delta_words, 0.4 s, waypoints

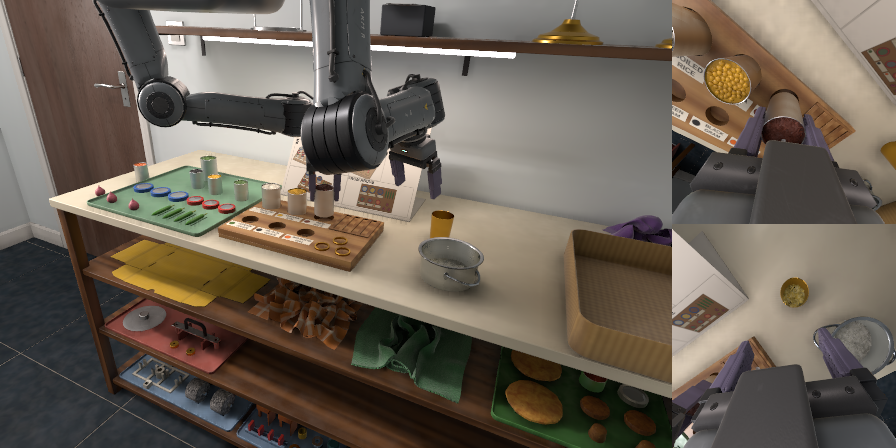R 201 330 910, 25 94 23, 66 0 -75, 94. L -17 400 1002, 0 100 0, 100 0 8, 51. Base. Camera 1289, 1 43 90, 100 -3 0

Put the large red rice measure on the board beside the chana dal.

R right 1 L left 1 down 10 close 10 B500500500
